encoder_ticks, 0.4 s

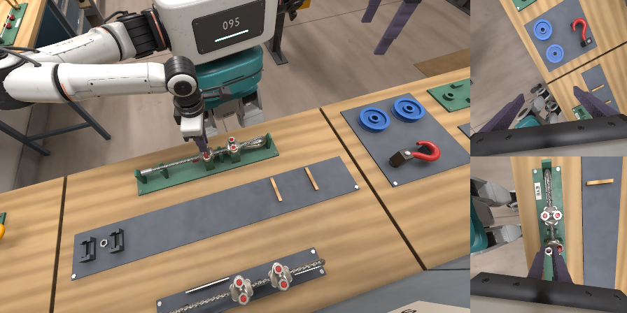R joints 118 51 -110 134 -76 80 11, 315 -184 95, 0 0 -100, 93 -37 0, 18. L joints 144 66 -105 110 -56 115 -70, 326 327 300, 0 0 -100, 88 -47 0, 128. Torso joints 342. Base. Camera 683 -216 646, -46 16 -87, 42 91 -5
3386,2628,799,3572,1185,2960,2170,18,3690,2803,853,3302,1408,3353,1256,128,342,0,0,2048

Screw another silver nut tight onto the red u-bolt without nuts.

3426,2621,753,3577,1190,2928,2748,12,3689,2805,852,3304,1407,3352,1256,128,343,0,0,2048
